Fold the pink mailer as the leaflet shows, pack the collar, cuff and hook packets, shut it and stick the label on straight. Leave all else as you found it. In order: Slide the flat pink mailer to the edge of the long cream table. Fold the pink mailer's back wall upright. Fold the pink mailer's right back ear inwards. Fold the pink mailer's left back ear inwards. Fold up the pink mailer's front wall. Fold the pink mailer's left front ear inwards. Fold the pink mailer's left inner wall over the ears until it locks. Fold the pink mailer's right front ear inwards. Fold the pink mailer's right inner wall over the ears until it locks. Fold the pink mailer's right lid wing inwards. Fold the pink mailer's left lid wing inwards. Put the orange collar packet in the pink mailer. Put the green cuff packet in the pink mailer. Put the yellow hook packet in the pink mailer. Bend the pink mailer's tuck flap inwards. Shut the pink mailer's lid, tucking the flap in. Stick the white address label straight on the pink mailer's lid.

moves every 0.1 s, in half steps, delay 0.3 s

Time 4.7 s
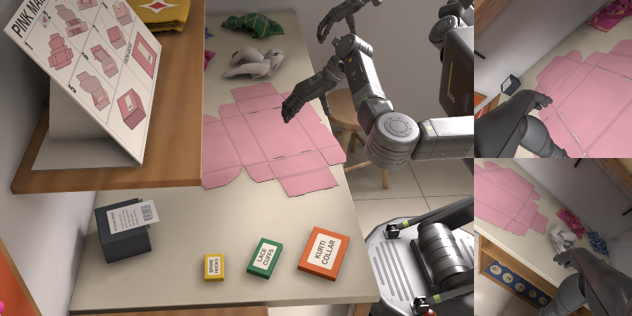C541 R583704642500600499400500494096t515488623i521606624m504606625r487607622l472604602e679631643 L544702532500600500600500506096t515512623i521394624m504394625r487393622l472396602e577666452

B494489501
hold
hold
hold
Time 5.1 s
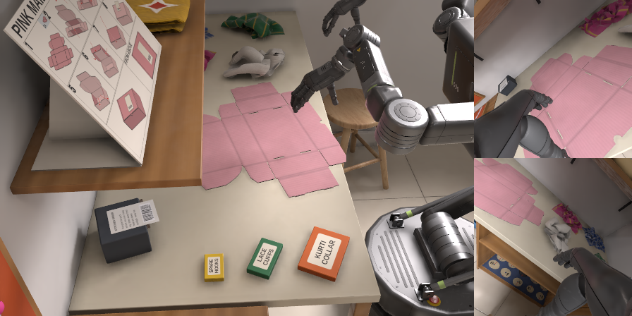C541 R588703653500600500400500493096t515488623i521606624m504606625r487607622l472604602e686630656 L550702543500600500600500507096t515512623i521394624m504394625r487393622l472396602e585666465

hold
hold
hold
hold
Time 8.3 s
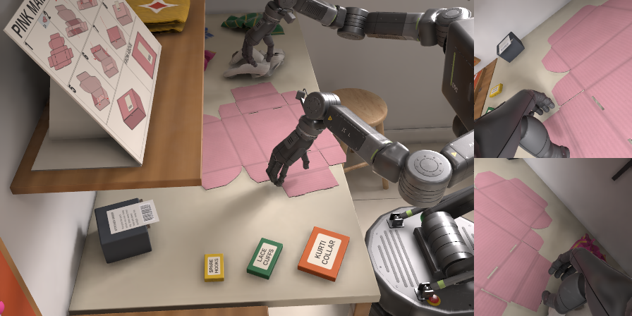C541 R512705606515599504405515474033t515523624i521571625m504572625r488572622l472574609e594689639 L530727498517598505594482529075t515498625i521408626m504408625r488407622l472406608e595681440

R455562478500498500500
R476586493
R489588503
R498576503
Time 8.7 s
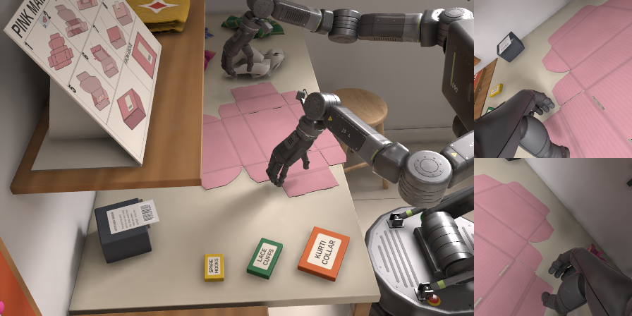C541 R497710597518598505406518471034t515522624i521571625m504572625r488572622l472574609e583683621 L530727498517598505594482529075t515498625i521408626m504408625r488407622l472406608e595681440

R500548500
R503522499
L501498498
hold
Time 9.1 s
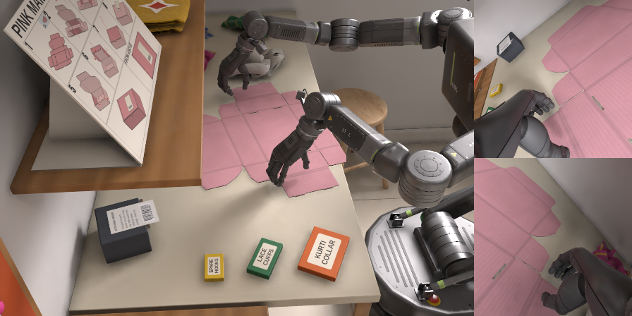C541 R494726597517598505406518471034t515522624i521572625m504572625r488572622l472574609e583689618 L530727498517598505594482529075t515498625i521408626m504408625r488407622l472406608e595681440

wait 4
R505494499 L503496499
hold
hold
L503496499
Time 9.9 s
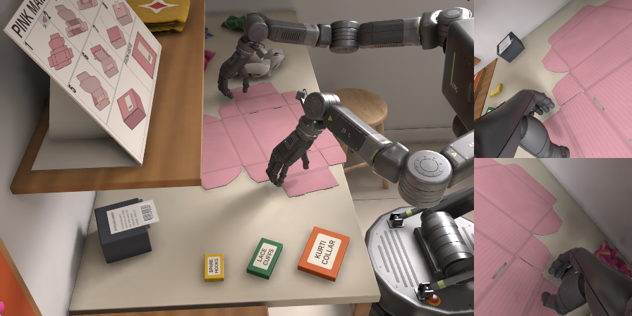C541 R494728597517598505406517471034t515522624i521572625m504572625r488572622l472574609e583691618 L530727498517598505594482529075t515498625i521408626m504408625r488407622l472406608e595681440

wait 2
R503500499 L503500499
R503504499 L501506498
R503508499 L501510498e499498502
R501510498 L501512498
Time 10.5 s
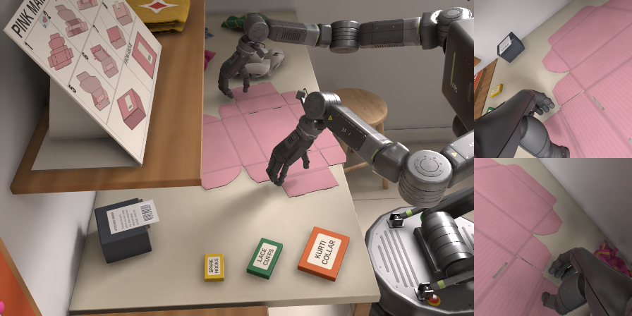C541 R494727597517598505406517471034t515522624i521572625m504572625r488572622l472574609e583691619 L530727498517598505594482529075t515498625i521408626m504408625r488407622l472406608e595680440

R502510497 L501508498
R504510498 L504510498
R504508498 L504510498
R503508499 L503510499
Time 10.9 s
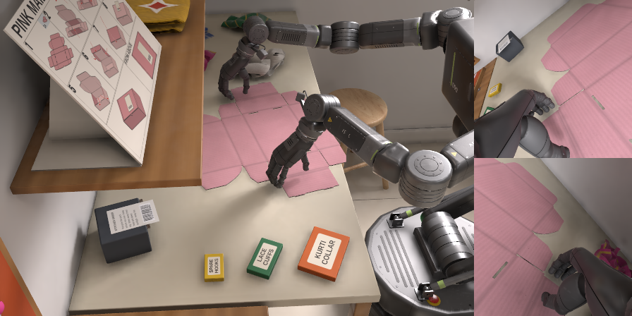C541 R494729597517598505406517471034t515522624i521572625m504572625r488572622l472574609e583692619 L530729498517598505594482529075t515498625i521408626m504408625r488407622l472406608e595680440

R503496499 L503498499
hold
hold
hold
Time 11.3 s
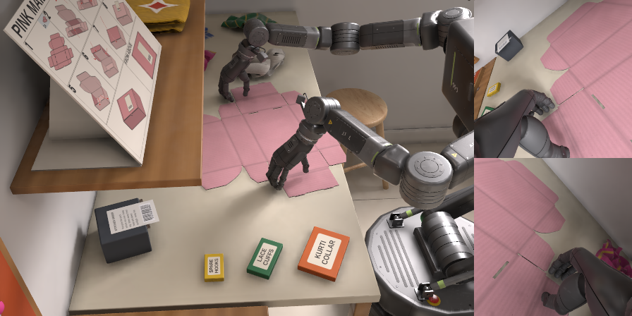C541 R494731597516599505406517471034t515522624i521571625m504572625r488572622l472574609e584693618 L530730498516599505594483529075t515498625i521408626m504408625r488407622l472406608e595681439

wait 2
R504498500 L503498502
R509498501 L507500504
R522500499 L514502504
R533500496500502500500 L522502499499502502500
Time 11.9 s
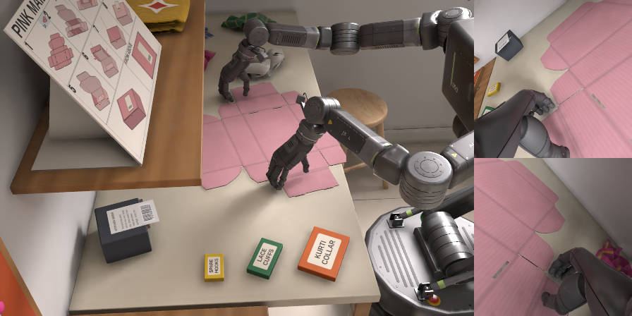C541 R494731597517598505406517471034t515522624i521571625m504572625r488572622l472574609e584693618 L530730498517598505594482529075t515498625i521408626m504408625r488407622l472406608e595681439

R545500490500504500500 L528502488500504500500
R552500482501506498500 L531502479500506500500
R556500479501508498500 L532502473501508498500
R556500479501508498500 L533502471501508498500i500501500
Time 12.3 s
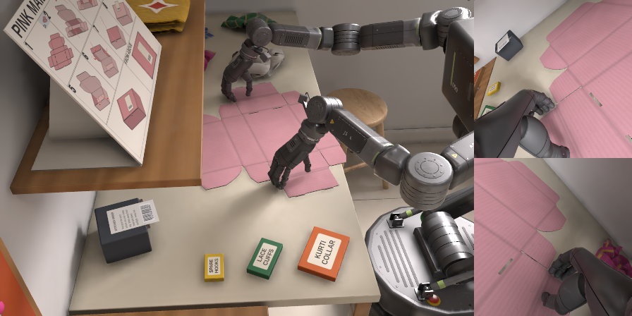C541 R498731596516599505406517471035t515522624i521572625m504572625r488572622l472574609e586695622 L532730498516599505594483528075t515498625i521408625m504407625r488407622l472406608e596681439

R556502479500506500500 L532502470499506497500
R554500478500506500500 L531502472499506497500m499501501
R554500478501506498500 L531502472499508497500
R554500478499508497500 L532502470501508498500
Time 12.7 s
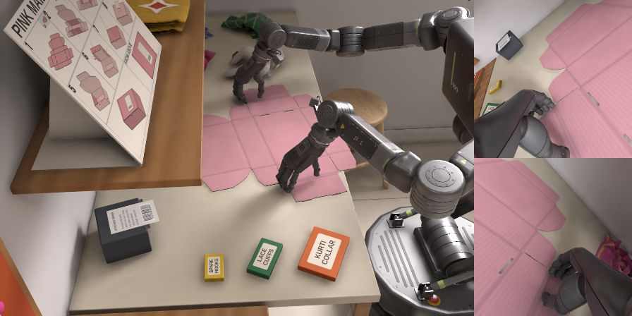C541 R508731593516599504404517476035t515522624i521572625m504572625r488572622l472574609e591701628 L538730494516599504596484524075t515498625i521408625m504408625r488407622l472406608e600682432

R554500478499506497500 L532502470501506498500
R554500478499506497500 L531502472501506498500
R554500478501506498500 L531502472499506497500
R554500478501508498500 L531502472499506497500
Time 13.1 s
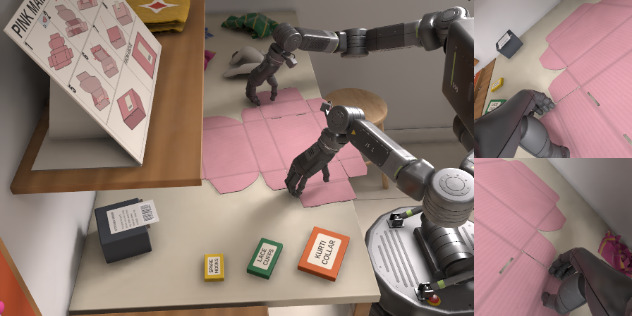C541 R518731589516599504403517481035t515522624i521572625m504572625r488572622l472574609e596705633 L543730489516599503597483519075t515498625i521408625m504408625r488407622l472406608e605682426

R555500477500508500500i501500500 L532502473501508498500e531492472
R555500477500506500500 L532502473501508498500
R554500478501506498500e512506512 L532502473501506498500m500501500
R551498481499506497500 L529498475499506497500
